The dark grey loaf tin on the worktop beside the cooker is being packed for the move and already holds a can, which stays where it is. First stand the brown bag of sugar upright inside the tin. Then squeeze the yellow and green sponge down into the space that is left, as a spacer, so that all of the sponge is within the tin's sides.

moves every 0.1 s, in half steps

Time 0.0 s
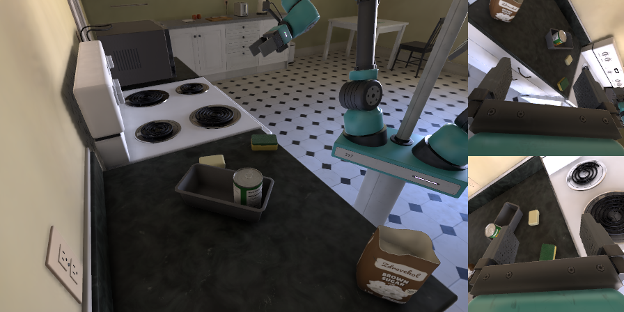C537 R521557470417546468475521595094 L629548378420546461440445558094

hold
R502502490499494501500
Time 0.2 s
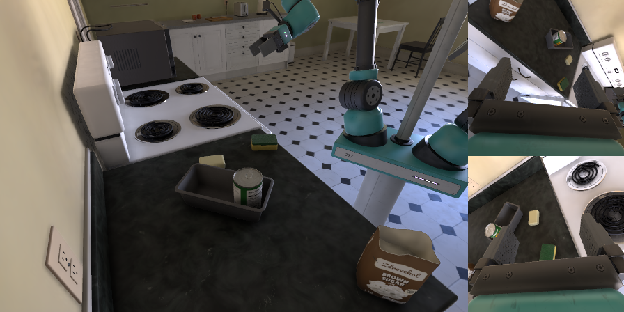C537 R521557470417546467474521594094 L629548378420546461440445558094

R504504472498486504500
R510506444500474508500
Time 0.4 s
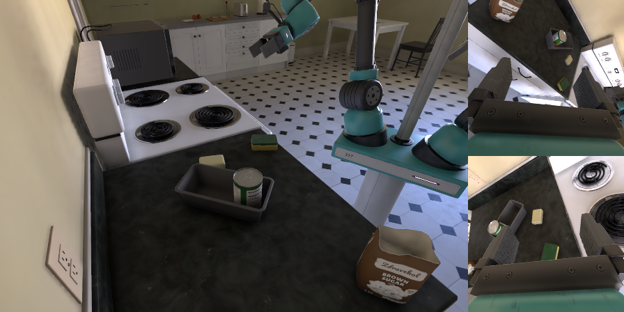C537 R522558466419544462467520592094 L629548378420546461440445558094

R517510413498460513500
R525512386494446517500
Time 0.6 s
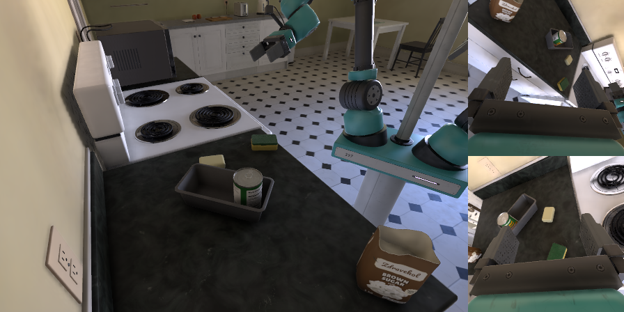C537 R524559455424539448451519585094 L629548378420546461440445558094

R532514365492436518500
R537512355491432520500
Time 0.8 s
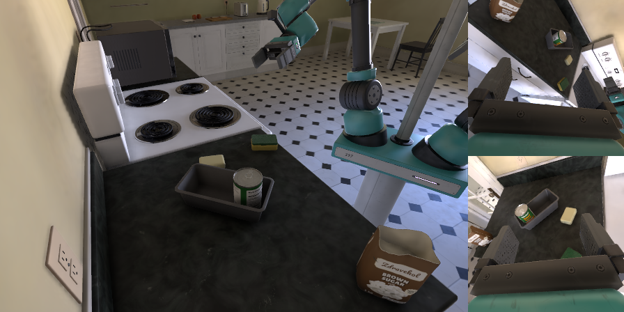C537 R528560440437533429431517570094 L629548378420546461440445558094

R538510351490430518500
R538508357490430515500
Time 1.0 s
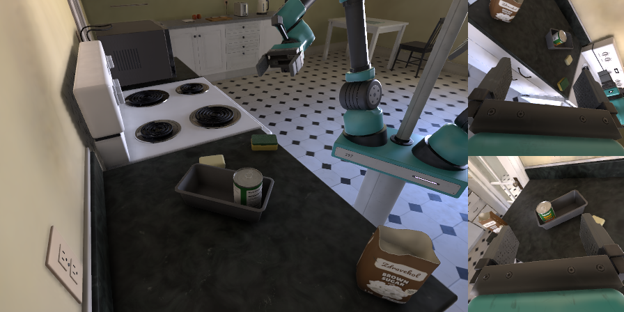C537 R533561424456526414414515549094 L629548378420546461440445558094

R540508355494428514500
R541510360495430513500
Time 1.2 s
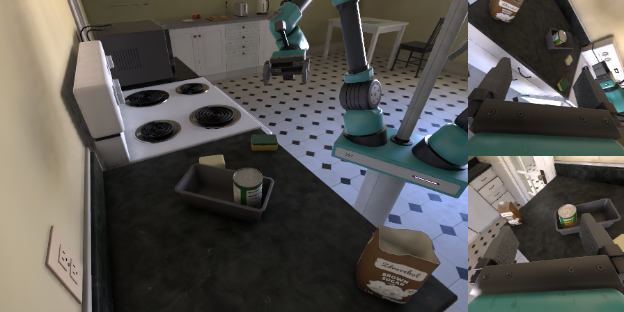C537 R537562409479523405404511524094 L629548378420546461440445558094

R541510360498428513500
R539512364501430513500
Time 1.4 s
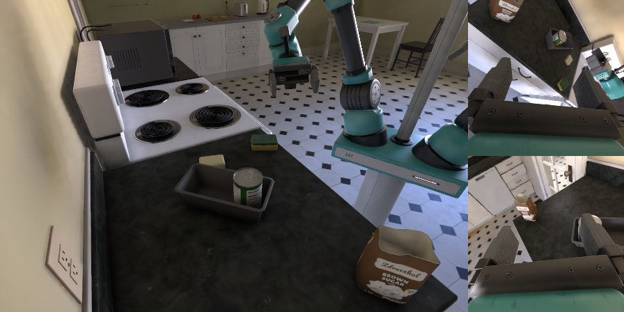C537 R542563394504522403400506497094 L629548378420546461440445558094

R541516365504430513500
R542518370507432516500
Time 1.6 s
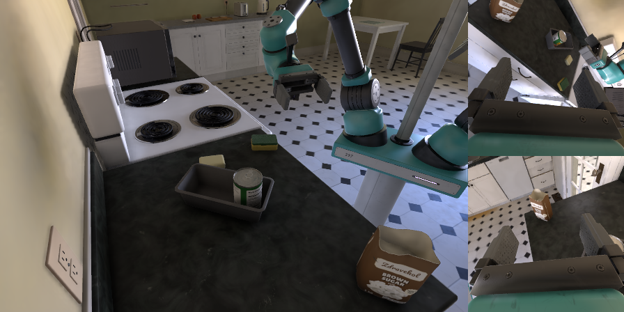C537 R547565379528525407404502471094 L629548378420546461440445558094

R542522370511434517500
R540526374514438520500
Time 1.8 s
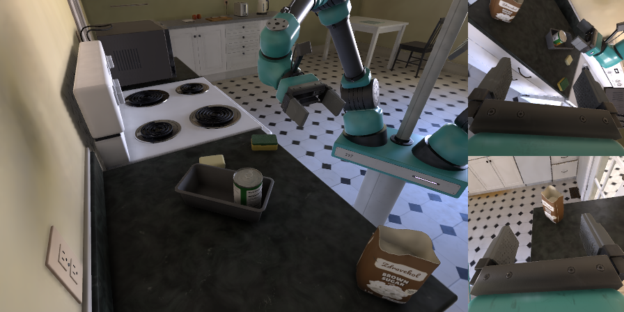C537 R551568365548532418414497449094 L629548378420546461440445558094

R539530375518440525500
R540534379522446526500
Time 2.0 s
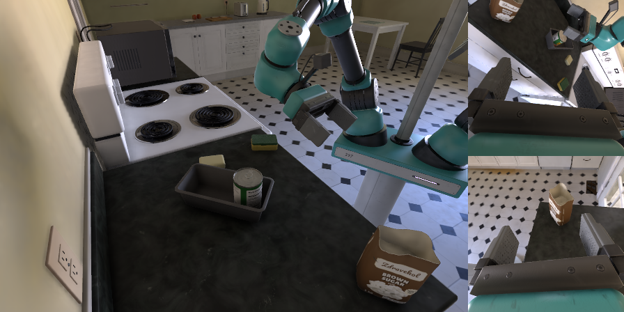C537 R556571352561543433429494430094 L629548378420546461440445558094

R539540384525452529500
R534540396523460530500
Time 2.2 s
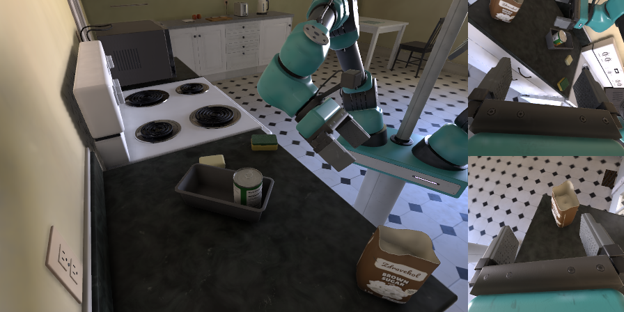C537 R560576340566556449443494418094 L629548378420546461440445558094

R531542405523470530500
R528542416523476530500
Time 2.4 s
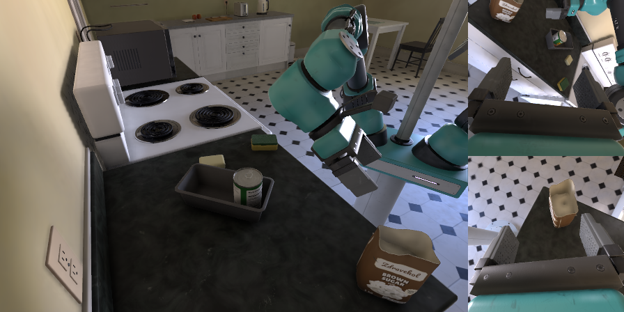C537 R563579332565564459450495413094 L629548378420546461440445558094

R526542423522480529500
R527542433519486529500
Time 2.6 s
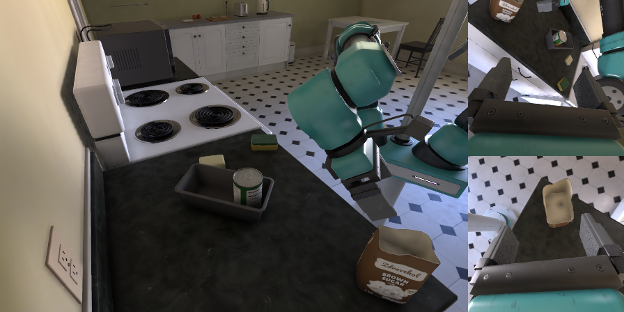C537 R567585322558576472459498409094 L629548378420546461440445558094

R526538440518492527500
R521532455513496523500
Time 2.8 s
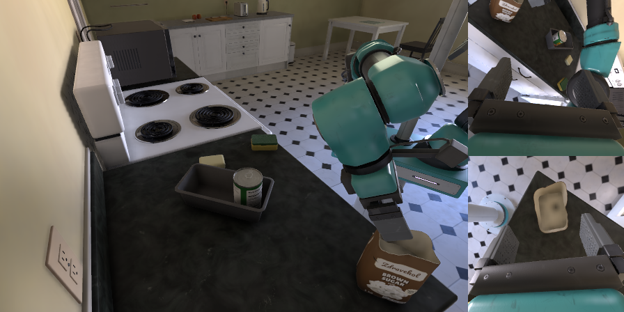C537 R570589316551584479462500407094 L629548378420546461440445558094

R515524472509498516500
R507510487
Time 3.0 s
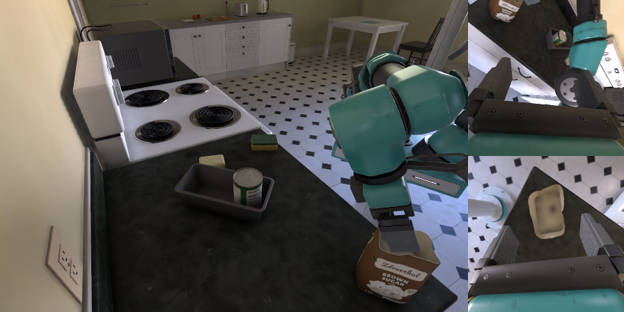C537 R571591314547587482463501407094 L629548378420546461440445558094

hold
hold
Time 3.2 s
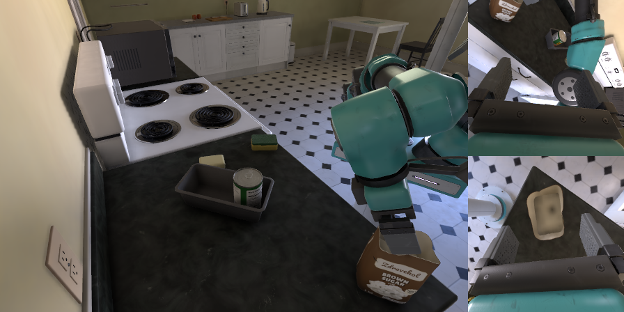C537 R571591314547587482463500407094 L629548378420546461440445558094

hold
R503510497
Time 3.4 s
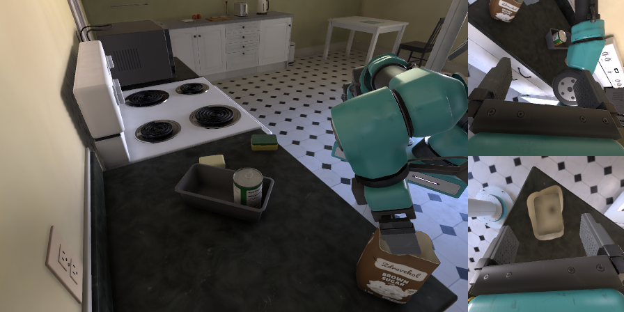C537 R571592313547587482463500407094 L629548378420546461440445558094

R509522495
R514536492
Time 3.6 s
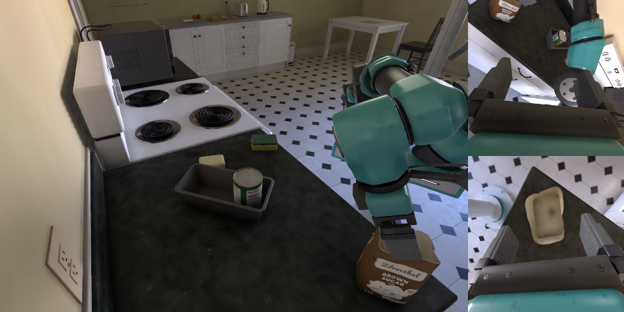C537 R573595313547586482463500407094 L629548378420546461440445558094

R521546491500502500500
R523550489
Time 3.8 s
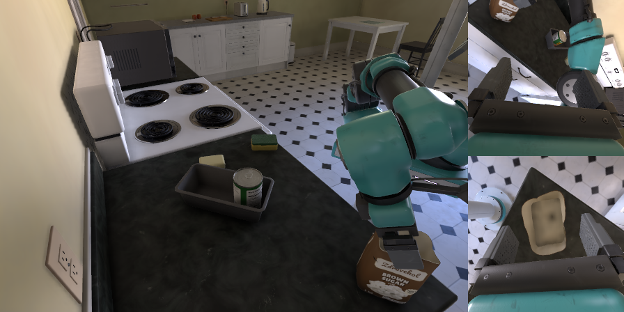C537 R575600312547586481462501408094 L629548378420546461440445558094

R520540492
R514528495
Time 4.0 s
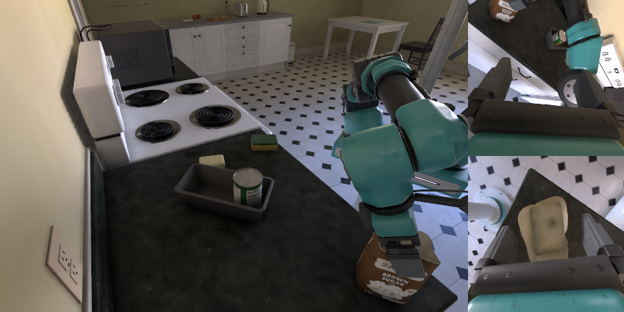C537 R577604311547586481462501408094 L629548378420546461440445558094

R509514497
R504506499
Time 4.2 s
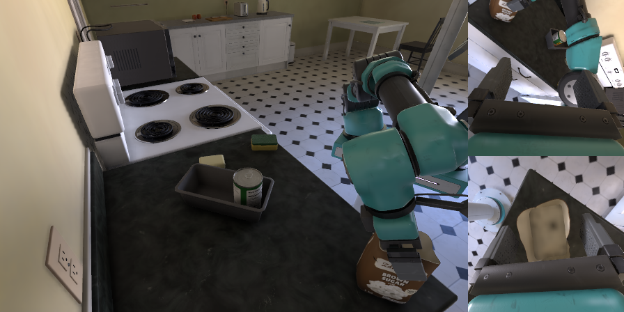C537 R578606311547586481462501408094 L629548378420546461440445558094

hold
hold
hold
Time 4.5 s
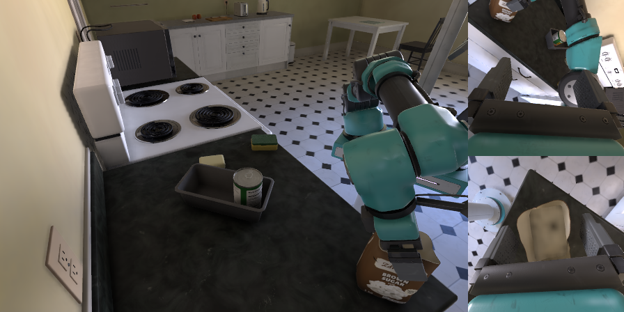C537 R578606311547587481462500408094 L629548378420546461440445558094

R500500500500500500460
R500500500500500500460
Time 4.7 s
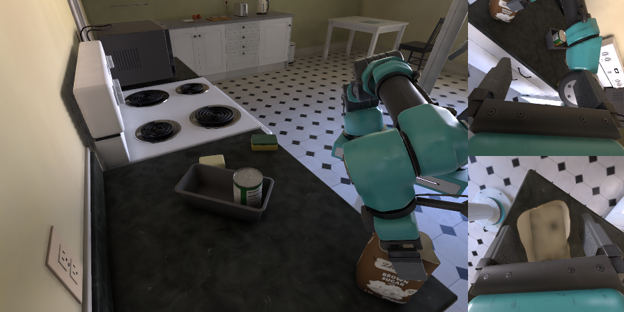C537 R578606311547587481462501408092 L629548378420546461440445558094

R500500500500500500460
R500500500500500500460
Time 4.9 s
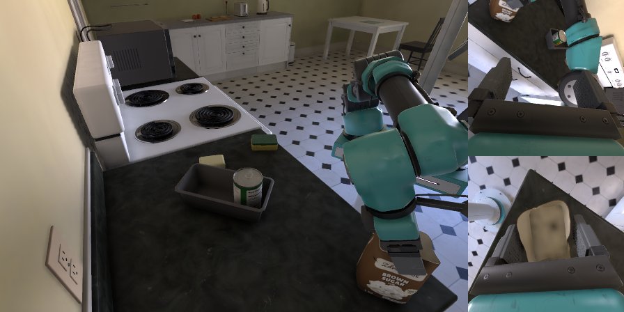C537 R578606311547587481462500408069 L629548378420546461440445558094

R500500500500500500460
R500500500500500500460
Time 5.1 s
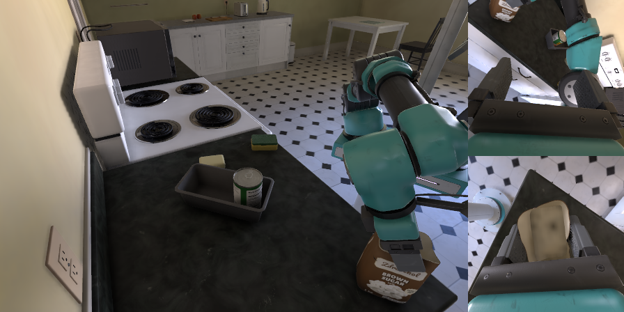C537 R578606311547587481462500408061 L629548378420546461440445558094

R500500500500500500490
R500500500500500500490
R500500500500500500490
R500500500500500500490
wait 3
R497492503500502500500
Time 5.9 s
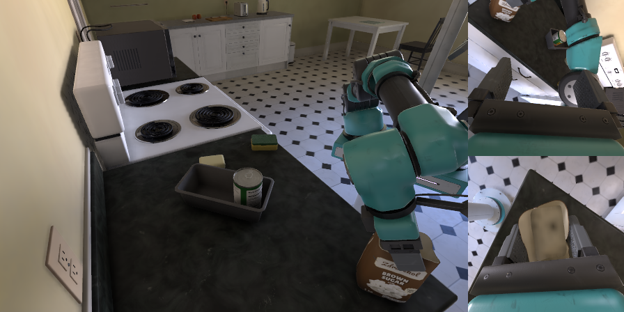C537 R578606311547587481462500408061 L629548378420546461440445558094

R494480505500506500500
R485454514501512501500
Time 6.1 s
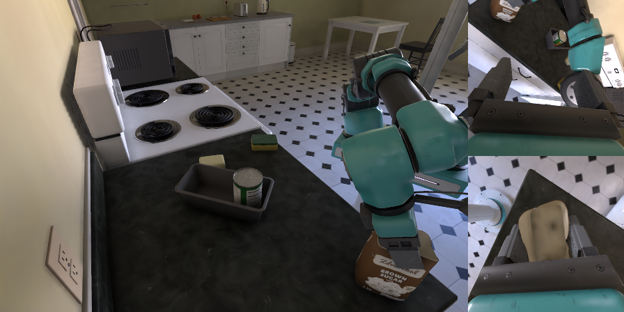C537 R577604312546587480459501409061 L629548378420546461440445558094

R475432526501520501500
R456410541499530501500
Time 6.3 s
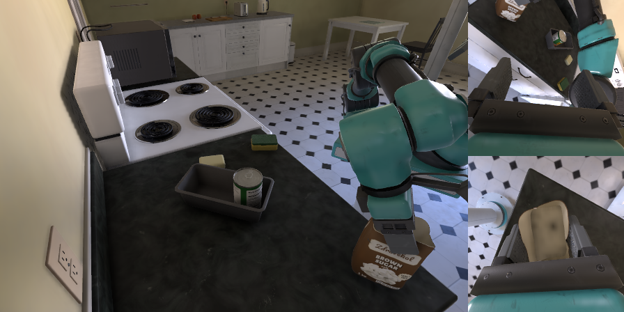C537 R574596315543587477451501413061 L629548378420546461440445558094

R441406551497538500500
R425410552500540500500
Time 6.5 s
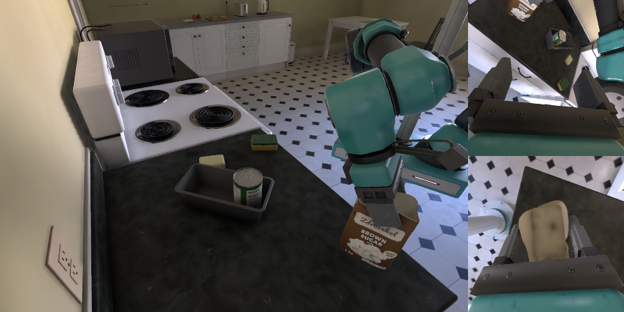C537 R567586320539587470438500421061 L629548378420546461440445558094

R412420553500540500500
R404430550500540500500
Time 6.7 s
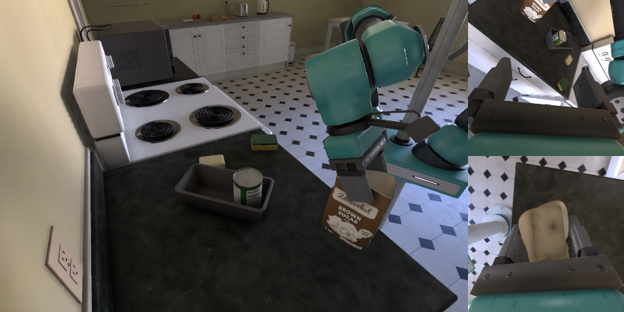C537 R557578326534587464427500432061 L629548378420546461440445558094

R397438551500540500500
R391448548500538500500
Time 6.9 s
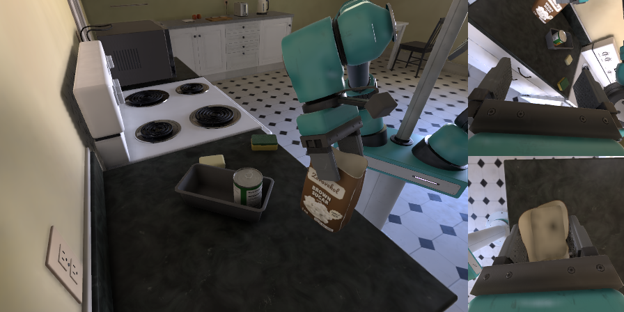C537 R545573331528587460418501443061 L629548378420546461440445558094

R388452548499538501500
R385464548499538501500
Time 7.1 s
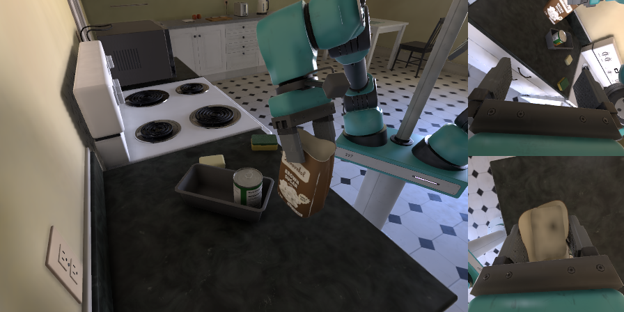C537 R533568336522587456410500456061 L629548378420546461440445558094

R384470549500540500500
R384480552500540500500
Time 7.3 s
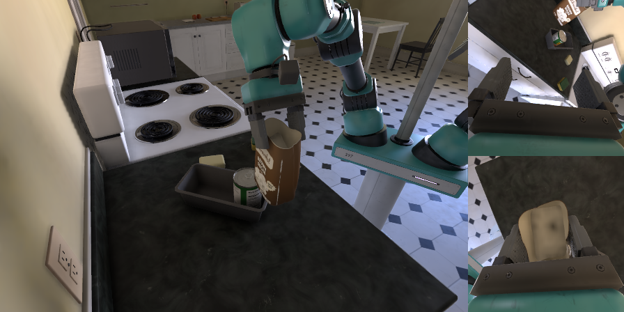C537 R520566341515587453405500470061 L629548378420546461440445558094

R387488555500542500500
R386500560500546500500
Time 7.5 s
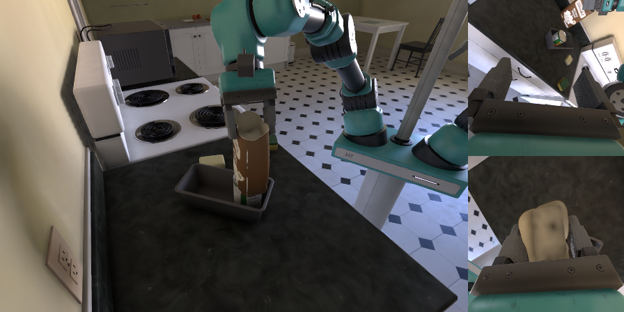C537 R507565347507587451401500487061 L629548378420546461440445558094

R393514565500550500500
R410532571500550500500
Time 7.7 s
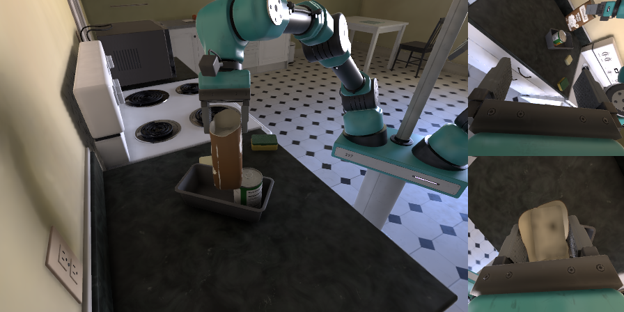C537 R495568354497587451400500506061 L629548378420546461440445558094

R430548574500548500500
R463556571500540500500
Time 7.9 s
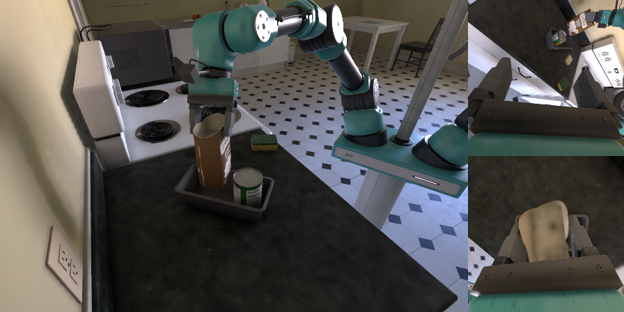C537 R488574361488587452403499523061 L629548378420546461440445558094

R490558565501528499500
R507544548501516499500
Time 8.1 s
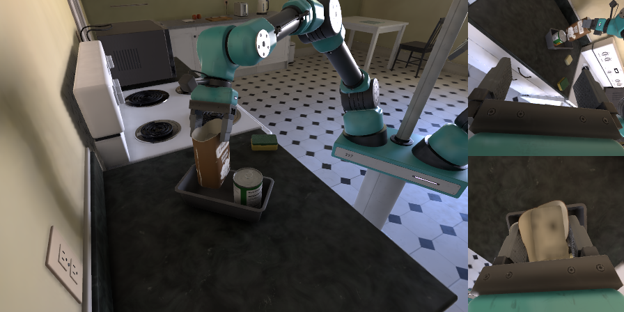C537 R487581368484587453405500532061 L629548378420546461440445558094

R509528530
R508510514
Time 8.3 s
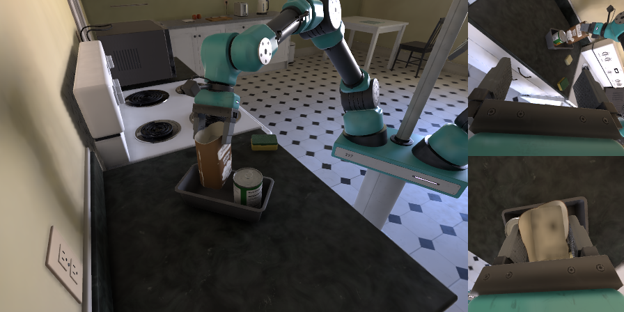C537 R488584370483587453406500533061 L629548378420546461440445558094

hold
hold
hold
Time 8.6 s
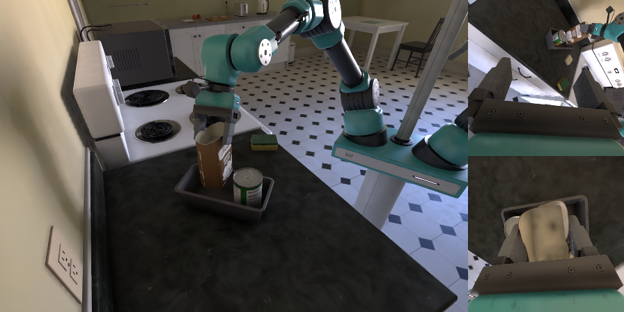C537 R488584370484587453406500533061 L629548378420546461440445558094

R506504500
R508512500500502500500
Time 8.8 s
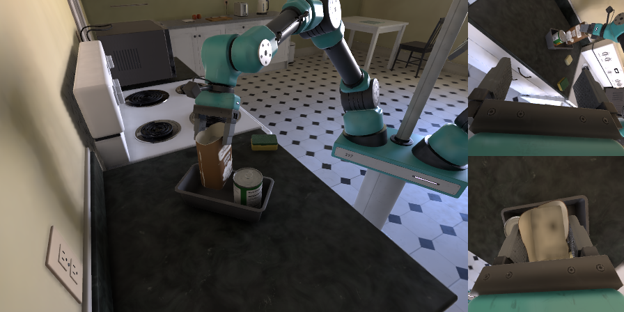C537 R489585370483587453406500533061 L629548378420546461440445558094

R510526499
R510534499
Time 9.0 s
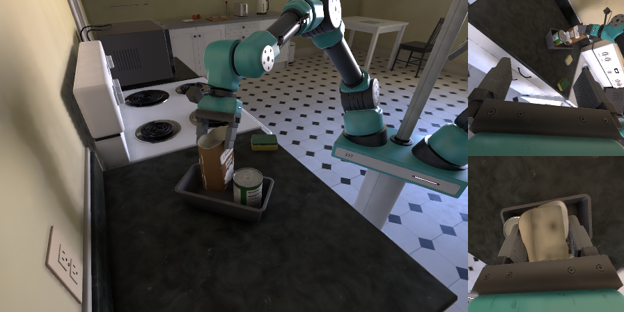C537 R490588370483587453406500534061 L629548378420546461440445558094

R510546499
R508548500
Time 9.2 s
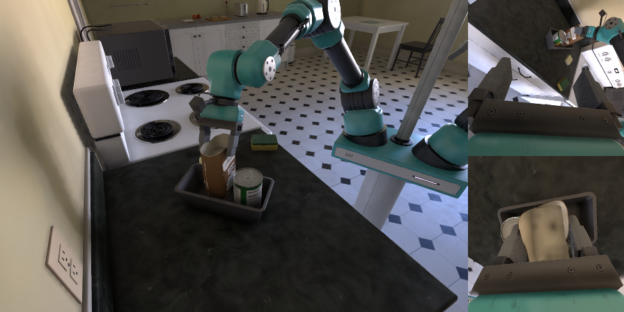C537 R491593370483587453406500534061 L629548378420546461440445558094

R507546502
R507536502
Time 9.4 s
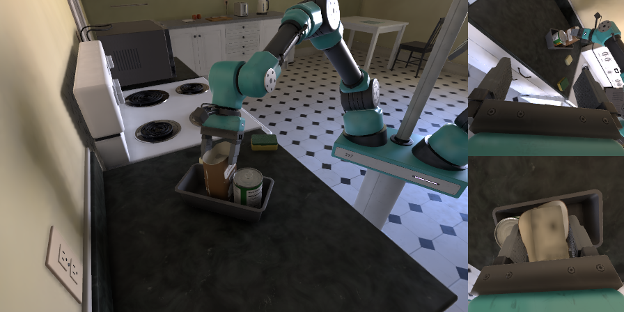C537 R491599370483587453406500534061 L629548378420546461440445558094

R506524500
R503516500
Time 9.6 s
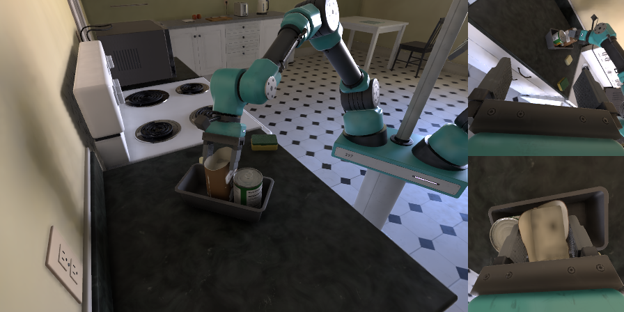C537 R492602370483587453406500534061 L629548378420546461440445558094

R501508501
R501502501
